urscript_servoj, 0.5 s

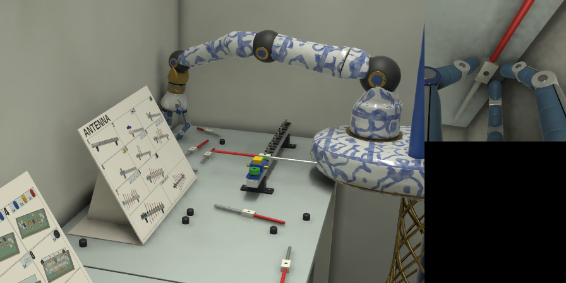R joints 6 75 -18 38 22 61 -19, 729 -130 20, 14 0 -99, 99 0 14, 27, tips 0 -32 146, 14 8 147, -14 8 146. Torso joints 592. Base. Camera 26 1834 713, 26 -91 -33, -96 -28 2
servoj([0.1024, 1.3140, -0.3179, 0.6620, 0.3799, 1.0657, -0.3281])
rq_move(206)
set_thumb([0.000, -0.032, 0.146])
set_index([0.014, 0.008, 0.147])
set_middle([-0.014, 0.008, 0.146])
set_torso([0.592])
set_base([0.000, 0.000, 0.0000])

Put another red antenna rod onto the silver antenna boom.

servoj([0.1024, 1.3144, -0.3182, 0.6608, 0.3797, 1.0669, -0.3277])
rq_move(236)
set_thumb([0.000, -0.025, 0.146])
set_index([0.006, 0.003, 0.147])
set_middle([-0.007, 0.004, 0.146])
